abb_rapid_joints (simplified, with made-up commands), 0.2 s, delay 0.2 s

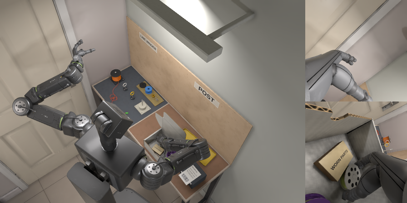R joints 74 21 -134 91 -2 -19 56, 446 -24 23, 35 -7 -93, 8 100 -4, 66, tips 13 1 105, 19 80 107, 5 80 105, -9 35 48, -18 34 44. L joints 82 112 -46 141 39 -70 160, 396 449 674, 100 -7 1, -7 -100 2, 81, tips 13 11 103, 20 -89 104, 5 -89 105, -8 -34 56, -18 -33 50. Torso joints 908. Base. Camera -267 -473 1644, 47 35 -81, 59 -81 -1
T_ROB_R: MoveAbsJ [74.3,20.5,-134.0,90.9,-2.3,-18.6,56.4], v10, fine, tool0;
T_ROB_R: g_MoveTo 66.4;
T_ROB_R: Set_thumb [12.9,0.8,104.5];
T_ROB_R: Set_index [19.2,79.8,107.0];
T_ROB_R: Set_middle [5.2,79.8,105.5];
T_ROB_R: Set_ring [-8.5,34.9,48.2];
T_ROB_R: Set_little [-18.3,34.4,43.6];
T_ROB_L: MoveAbsJ [82.3,111.7,-46.0,141.2,39.3,-70.2,160.1], v10, fine, tool0;
T_ROB_L: g_MoveTo 80.6;
T_ROB_L: Set_thumb [12.7,10.6,103.2];
T_ROB_L: Set_index [19.8,-88.9,104.3];
T_ROB_L: Set_middle [5.3,-89.5,105.3];
T_ROB_L: Set_ring [-8.4,-33.5,55.5];
T_ROB_L: Set_little [-17.9,-32.6,50.3];
Set_torso [908.1];
Set_base [0.0,0.0,0.0];

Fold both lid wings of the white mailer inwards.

T_ROB_R: MoveAbsJ [74.9,20.6,-134.2,91.7,-1.9,-18.8,56.3], v20, fine, tool0;
T_ROB_R: g_MoveTo 70.0;
T_ROB_R: Set_thumb [13.0,-1.9,104.5];
T_ROB_R: Set_index [20.3,83.1,105.5];
T_ROB_R: Set_middle [5.2,79.5,105.5];
T_ROB_R: Set_ring [-8.5,32.5,53.2];
T_ROB_R: Set_little [-18.4,34.0,49.1];
T_ROB_L: Set_thumb [12.6,10.3,103.3];
T_ROB_L: Set_index [19.9,-89.0,104.3];
T_ROB_L: Set_middle [4.8,-89.5,105.3];
T_ROB_L: Set_ring [-8.6,-33.8,55.8];
T_ROB_L: Set_little [-17.6,-32.8,50.7];
Set_base [0.0,0.1,0.0];
